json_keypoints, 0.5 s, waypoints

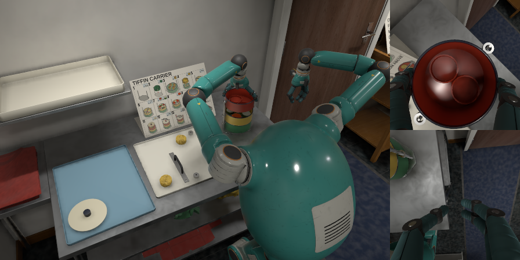R 370 -395 980, -1 1 -100, -11 -99 -1, 22, tips 0 -20 145, 12 19 147, -12 19 147. L 525 -164 988, 17 -25 -95, -80 -61 2, 126, tips 0 82 141, 12 -80 143, -12 -81 142. Base. Camera -462 655 1844, 66 -37 -65, -50 -87 -1
{"right": {"points": [370.6, -396.6, 1099.9, 372.1, -374.4, 980.1, 367.6, -416.5, 979.7], "thumb": [0.0, -20.3, 145.3], "index": [11.5, 19.2, 147.0], "middle": [-11.5, 19.0, 146.6]}, "left": {"points": [504.4, -133.8, 1102.6, 466.9, -208.4, 989.6, 583.2, -120.0, 987.1], "thumb": [0.0, 82.4, 140.9], "index": [11.5, -80.3, 142.8], "middle": [-11.5, -81.1, 142.2]}, "base": [0.0, 0.0, 0.000]}

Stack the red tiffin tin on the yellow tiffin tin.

{"right": {"points": [370.5, -396.5, 1099.9, 372.0, -374.4, 980.1, 367.5, -416.3, 979.7], "thumb": [0.0, -20.3, 145.2], "index": [11.5, 18.9, 146.9], "middle": [-11.5, 19.5, 147.4]}, "left": {"points": [505.5, -134.1, 1098.7, 467.9, -209.8, 986.5, 584.2, -121.4, 983.0], "thumb": [0.0, 55.0, 149.6], "index": [11.5, -62.9, 149.3], "middle": [-11.5, -55.9, 151.0]}}
